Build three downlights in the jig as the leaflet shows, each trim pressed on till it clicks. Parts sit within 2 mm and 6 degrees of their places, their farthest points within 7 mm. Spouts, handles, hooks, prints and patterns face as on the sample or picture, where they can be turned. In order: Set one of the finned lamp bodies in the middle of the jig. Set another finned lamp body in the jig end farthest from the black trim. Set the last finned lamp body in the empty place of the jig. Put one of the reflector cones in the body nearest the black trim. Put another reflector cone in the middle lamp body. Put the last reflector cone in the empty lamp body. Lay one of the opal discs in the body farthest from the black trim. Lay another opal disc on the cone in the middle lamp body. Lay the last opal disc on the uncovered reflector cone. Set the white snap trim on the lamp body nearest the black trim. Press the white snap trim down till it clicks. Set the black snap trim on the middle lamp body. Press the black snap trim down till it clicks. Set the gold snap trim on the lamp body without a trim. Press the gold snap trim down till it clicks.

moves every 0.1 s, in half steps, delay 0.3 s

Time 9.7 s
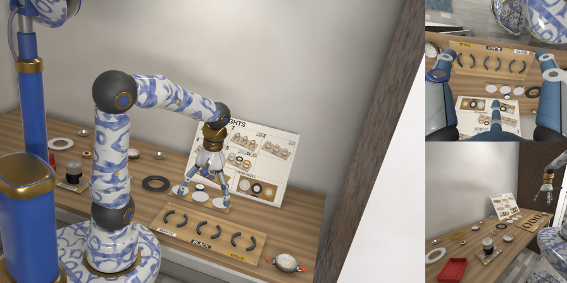C526 R519664502500600500425500567142t500418647i571541647m429541647e459576454

hold
R495502506500498500500t500501500i499500500m501500500
R486506515500496500500i499500500m501500500
R474512530500492500500i498499501m502499501
R460518544500488500500t500510503i487492504m513492504
R448524555500484500500t500503500i498499500m502499500
R437528560500480500500t500503499i499499498m501499498
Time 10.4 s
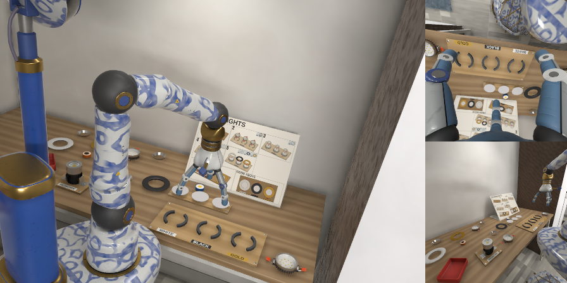C526 R517665505500600500424500565142t500419647i570541647m430541647e459576455

R434528563501480502500t500500498i502501497m498501497
R431528562501480502500t500502499i499499498m501499498
R429528559503480501500t500504500i497498500m503498500
R426530558503480501500t500505500i496497500m504497500
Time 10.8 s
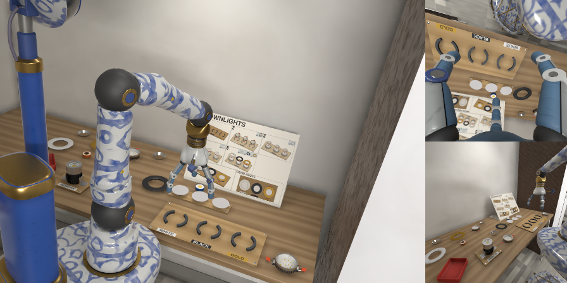C526 R505671517500600499416501555135t500424647i565538647m435538647e459576457

R424530555501480502500i495497500m505497500
R424530555501480502500t500504500
R421530554501480502500i496498500m504498500
R417530552501482502500t500503500i496498500m504498500
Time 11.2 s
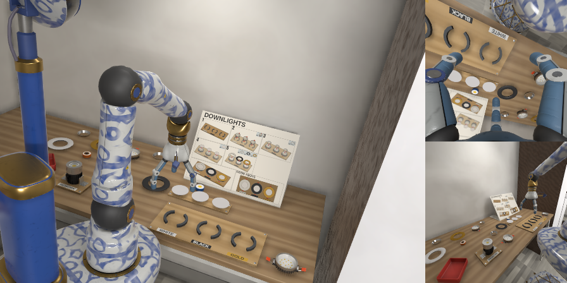C526 R492676528501600500410501544128t500428647i562536647m438536647e460576463

R413530550501482502500t500507500i495498500m505498500
R413530550501480502500t500503500i495497500m505497500
R415530546501480502500t500507500i495497500m505497500
R419528541503480501500t500502500i495497500m505497500
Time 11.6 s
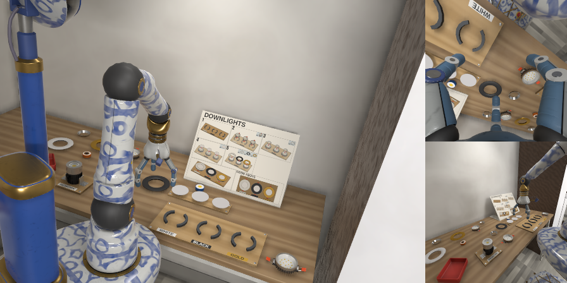C526 R473684541500600499404501529116t500433647i556533646m443533646e460577473

R425524532503480501500t500507500i495497500m505497500
R430522526501482502500t500501500i495497500m505497500
R433528522501482502500t500511500i484490499m516490499
R430536522501482502500t500501500i496498500m504498500
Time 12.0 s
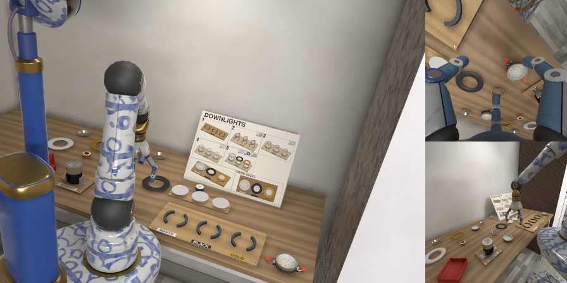C526 R457689549501600499401501516104t500439647i551530646m449530646e458579483

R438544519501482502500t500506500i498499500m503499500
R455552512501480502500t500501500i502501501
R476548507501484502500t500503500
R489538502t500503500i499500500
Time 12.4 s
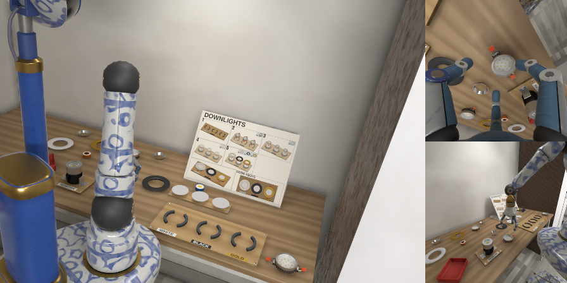C526 R440697555501600500400501501084t500445647i541524646m459524646e454582492

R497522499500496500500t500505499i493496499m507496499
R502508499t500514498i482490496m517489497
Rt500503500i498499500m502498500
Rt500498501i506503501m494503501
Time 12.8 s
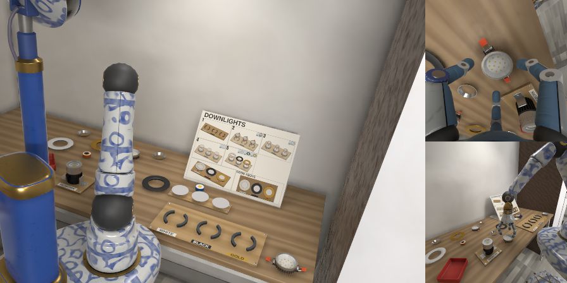C526 R435706556500600500400500492083t500449647i542524647m458525646e452586501

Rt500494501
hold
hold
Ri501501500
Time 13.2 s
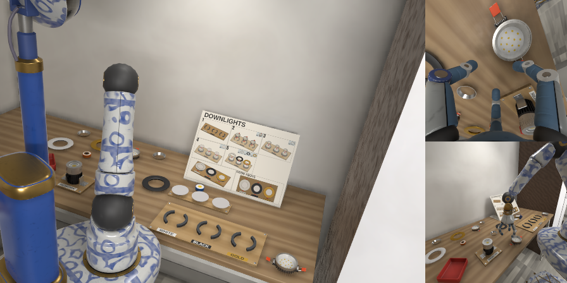C526 R435707556500600500400500491074t500453647i538522647m462522646e452587501

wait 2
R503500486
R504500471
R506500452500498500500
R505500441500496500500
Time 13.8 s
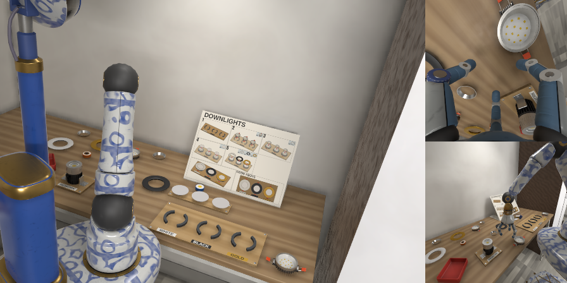C526 R435707556500600500400500491080t500452647i542524647m459524646e452587501

R506500435500496500500
R507500437
R506502449500498500500
R503502466
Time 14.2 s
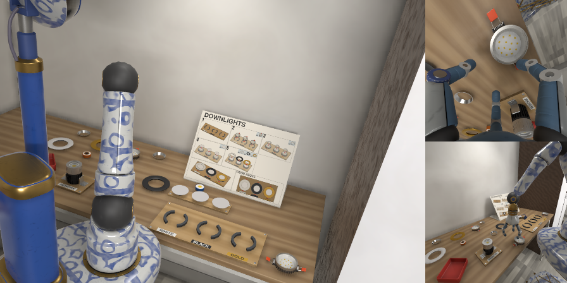C526 R436707547500600500401500490080t500452647i542524647m458524646e453584495

R501500484
hold
hold
hold
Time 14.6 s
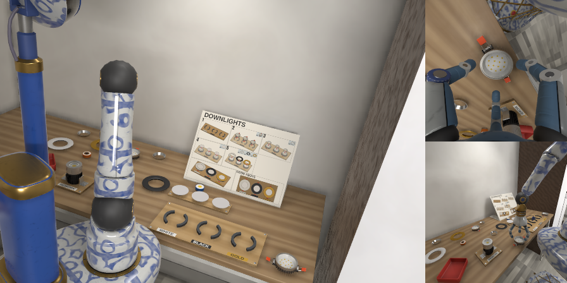C526 R437707536500600501401500488080t500452647i542524647m458524646e453581488

hold
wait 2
R502512499
R502522499
R500528500e490510524
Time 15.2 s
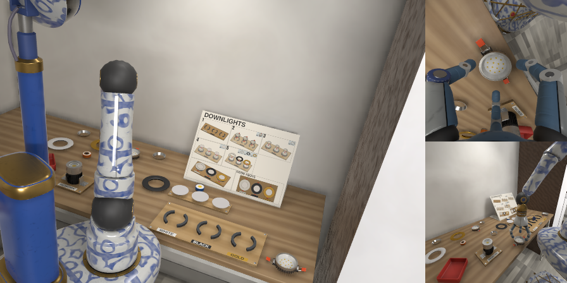C526 R437707536500600500401500488080t500452647i542524647m458524646e453581488

R500526500e490510524
R502524499e493510522
R502520499e495508518
R500512500
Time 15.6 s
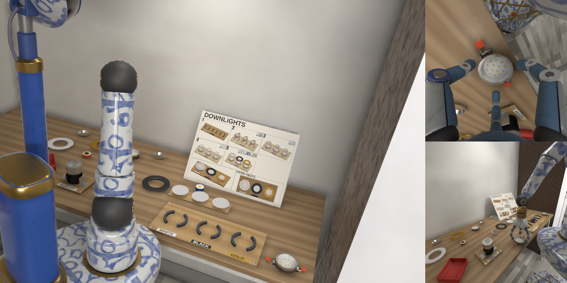C526 R437711536500600500401500488080t500451647i542524647m458524646e452582491

hold
hold
Rt500503500i498499500m502499500
Rt500508500i493496500m507496500
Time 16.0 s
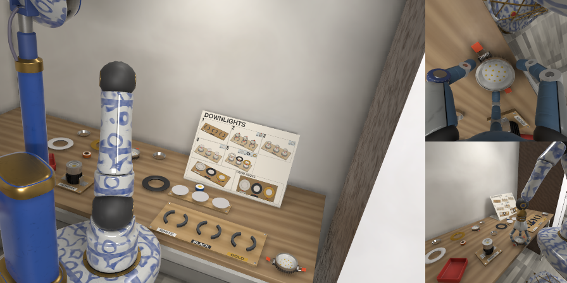C526 R438716536500600500401500488080t500451647i542524647m458524646e451584495

Rt500512500i490494500m510494500
Rt500502500i497498500m503498500
Rt500506498i492495498m509495498
Rt500512496i484491495m517490495
Rt500517495i479488493m521488493
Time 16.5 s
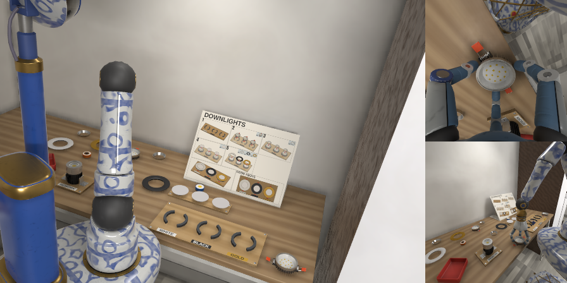C526 R438716536500600500401500488069t500458647i537521647m463521647e451584495

Rt500516496i480489494
hold
Rm519488494
hold
R500496500
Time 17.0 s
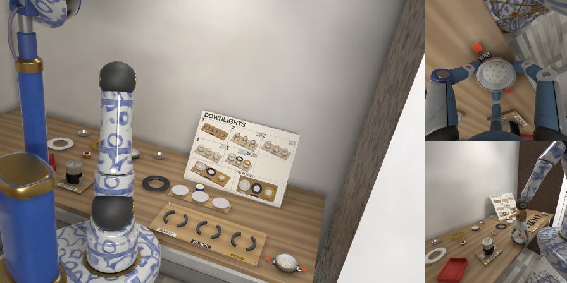C526 R438716536500600500401500488066t500459646i536520646m465521646e451584495

R500484500
R500470500500502500500
R506448501500514500500
R514432503500526500500
R529432504498534501500
R546444507498536501500
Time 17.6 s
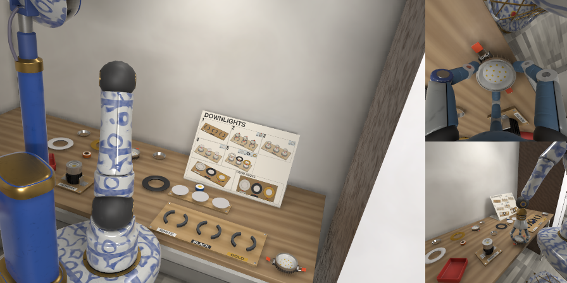C526 R437712536500600500401500489066t500459646i536520646m465521646e452582492

R560466510500538500500
R572484509499538498500
R582494507499538498500
R589498502499538498500
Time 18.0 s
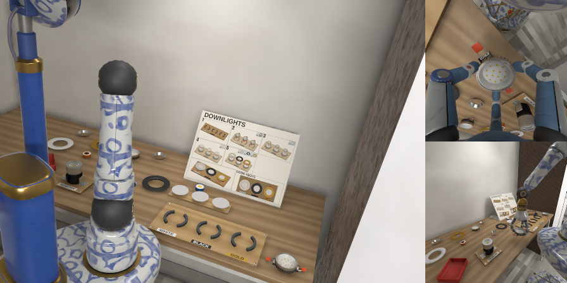C526 R443699537499600500401499511066t500459646i536520646m465520646e455578480

R599500495500538500500
R605500491500538500500
R609500486499536498500
R610500483501534497500
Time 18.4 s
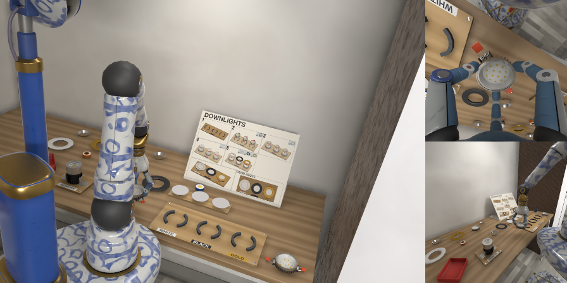C526 R460697538500600500408500539066t500459646i536520646m465520646e458578479

R611500482501534497500
R611500477499534498500
R607500475499536498500
R600500472501538497500
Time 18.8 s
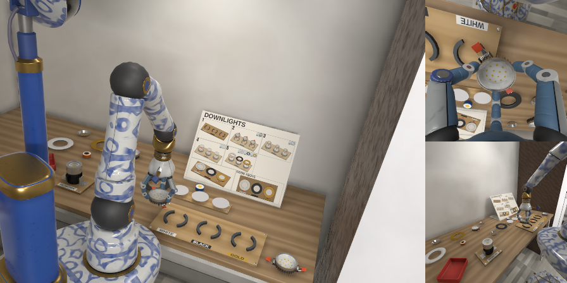C526 R483697535499600500421499562066t500459646i536520646m465520646e463578480

R591500469499538498500
R582500468499538498500
R575508465499536498500
R567518463501534497500e523512523
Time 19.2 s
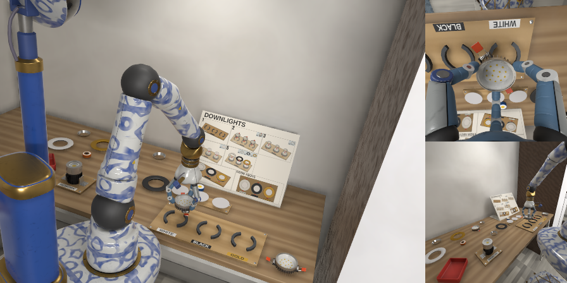C526 R506697530499600500441499581066t500459646i535520646m464520646e469580483

R551534472501536497500
R535548481499534498500
R518546490499524498500
R507534495499514498500
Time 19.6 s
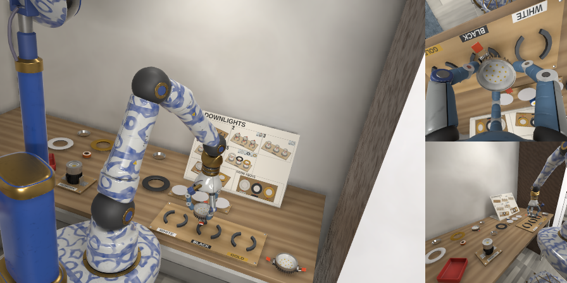C526 R523699523499600500464499593066t500459646i535520646m464520646e475582487

R499516498
hold
Rt500515497m519487494
hold
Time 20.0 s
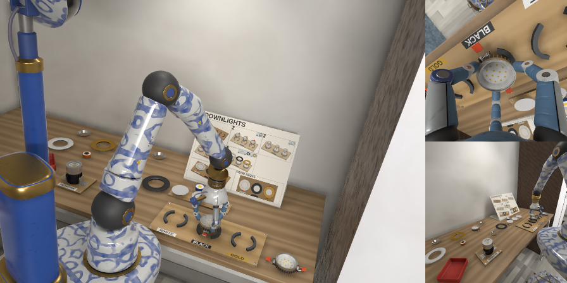C526 R528708520500600500483500598066t500459646i535520646m464520646e480586493

hold
hold
hold
R499506503
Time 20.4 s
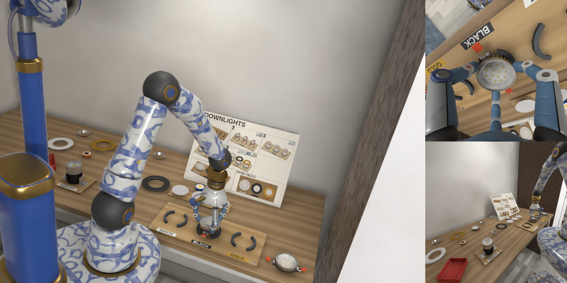C526 R527709520500600500483500599066t500458646i535520646m464520646e480586493

R499512506
R501514504
R499512503
R500512500
R499512498
hold
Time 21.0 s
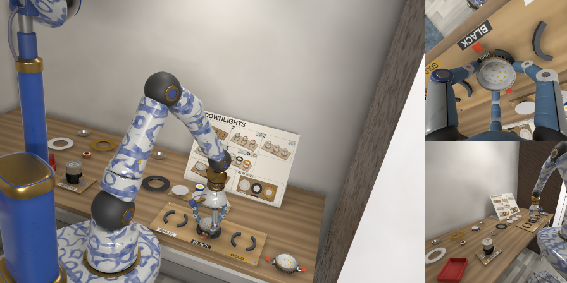C526 R527711521500600500483500599066t500458646i535520646m464520646e481587495

Rt500512497i486492496m514491496
Rt500504499i495497499m505497499
Rt500499500i501500500m499500500
Rt500499500i501501500m499501500
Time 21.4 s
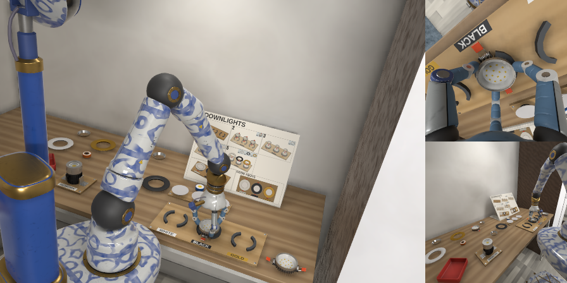C526 R527713521500600500483500598066t500458646i535520646m464520646e482588496

Rt500498500i501501500m499501500
Rt500498500i502501500m498501500
Rt500496500i504503500m496502500
hold
Ri503502500m498502500
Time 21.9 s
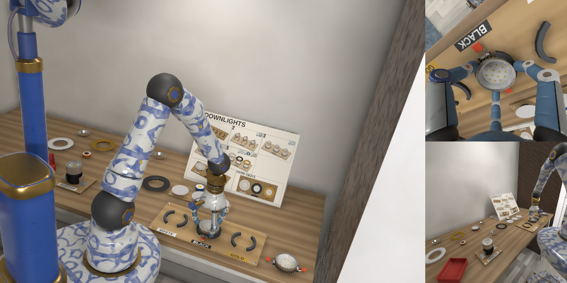C526 R527713521500600500483500599071t500456646i537521646m462521646e482588496

hold
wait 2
R500486500
R503468501500502500500
R514448495500508500500
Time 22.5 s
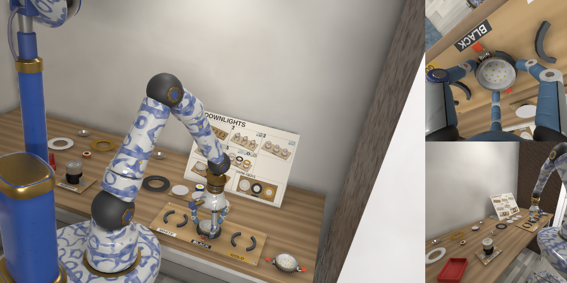C526 R527713521500600500483500599079t500452646i541524646m459523646e482588496

R526438489501512502500
R553446475501516502500
R580464462500516500500
R596484453500516500500
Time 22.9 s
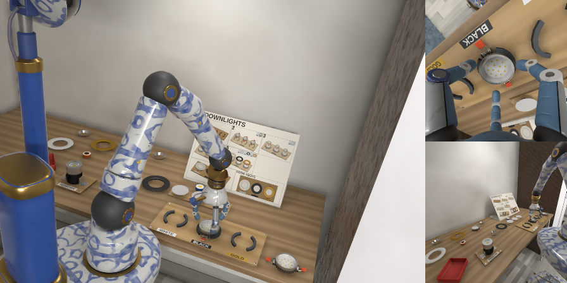C526 R528707521500600500485500599079t500452646i541524646m459523646e480585493

R601496450500516500500m499501500
R604500450499516498500
R606502449499516498500e562536513
R604502450499516498500e566540511
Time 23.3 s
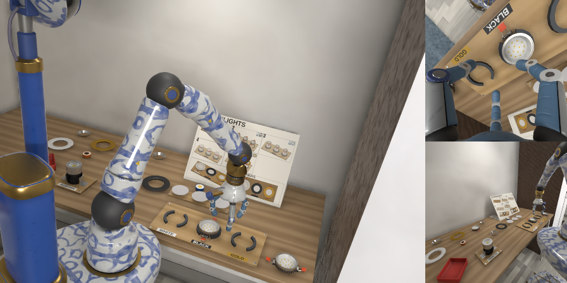C526 R544698513499600500497500600079t500452646i541524646m459523646e484586490

R606502449499516498500e568544504
R604504450502516499500e571548494
R600508451502516499500
R584524459501516497500
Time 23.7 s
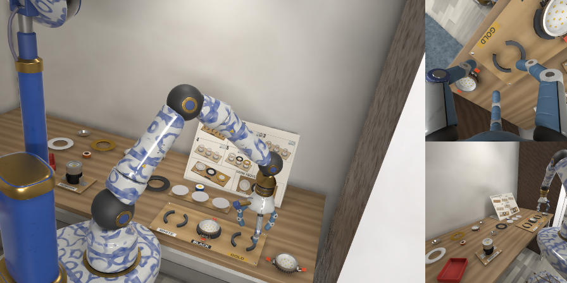C526 R566698503499600500509500600080t500452646i541524646m458524646e498593492

R562538470501514497500
R535540483499512498500
R513532494
R501518502501502497500
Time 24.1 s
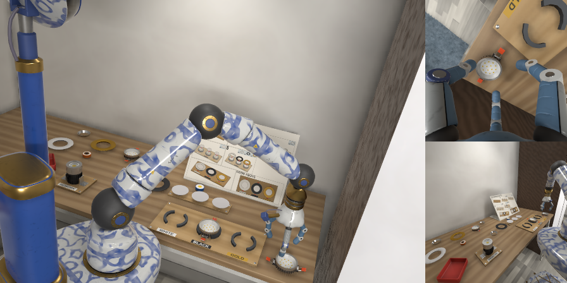C526 R585699494499600500519500598080t500452646i541524646m458524646e513605491

hold
hold
hold
hold
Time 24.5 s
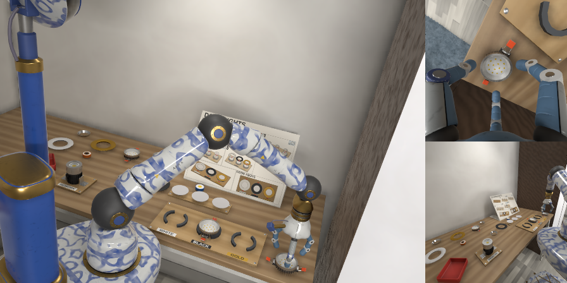C526 R591707491499600500526500597080t500452646i541524646m458524646e518610490

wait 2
R498510501
R499522503
R499526503
R500524500
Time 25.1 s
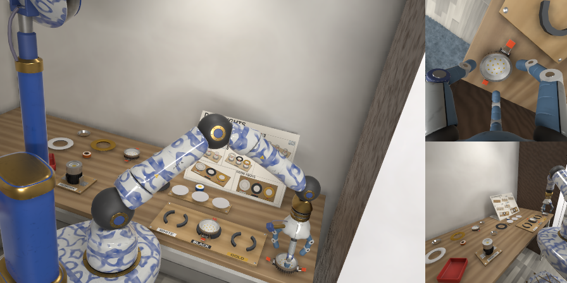C526 R591707491500600500526500597080t500452646i541524646m458524646e518610490

R500522500
R500520500
hold
R498502501
